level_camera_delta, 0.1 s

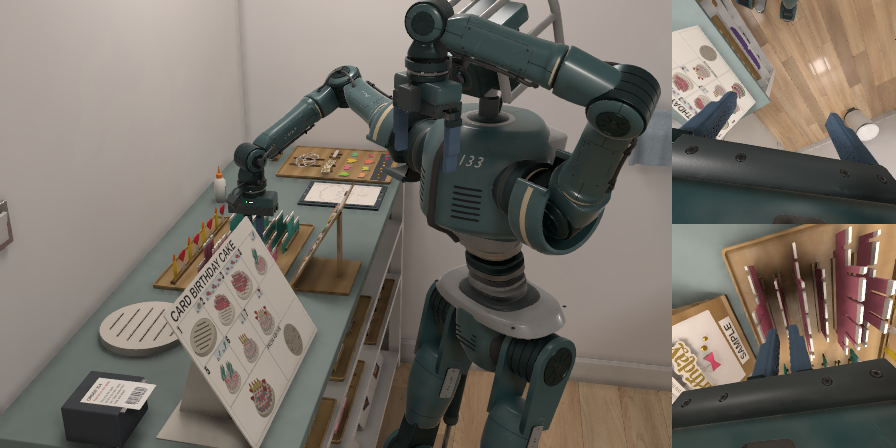R -203 894 1868, 0 100 1, -97 0 22, 13. L 135 461 1270, 0 100 0, 55 0 -83, 110. Base. Camera 1001, 0 42 91, 100 1 0

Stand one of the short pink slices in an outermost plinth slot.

R500524500 L500500500 B500500500
